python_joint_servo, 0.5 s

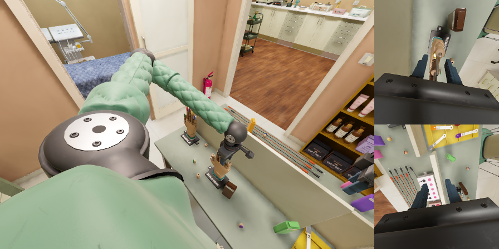R joints 91 43 -94 124 -92 86 -8, 614 -92 1223, 0 0 -100, -100 0 0, 41. L joints 77 63 -108 135 63 -74 -13, 490 255 1024, 0 0 -100, -100 0 0, 40. Torso joints 916. Base. Head 53 46. Camera 113 66 1676, 41 55 -72, 80 -60 -1
right.servo_j([1.582, 0.743, -1.647, 2.169, -1.612, 1.507, -0.144])
right.gripper.move(0.041)
left.servo_j([1.343, 1.099, -1.890, 2.356, 1.103, -1.287, -0.229])
left.gripper.move(0.040)
torso.move(0.916)
base.move(0.000, 0.000, 0.000)
head.move(0.924, 0.804)

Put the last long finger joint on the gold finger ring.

right.servo_j([1.582, 0.741, -1.647, 2.168, -1.611, 1.507, -0.143])
left.servo_j([1.453, 1.109, -1.835, 2.406, 1.248, -1.366, -0.233])
head.move(0.923, 0.802)
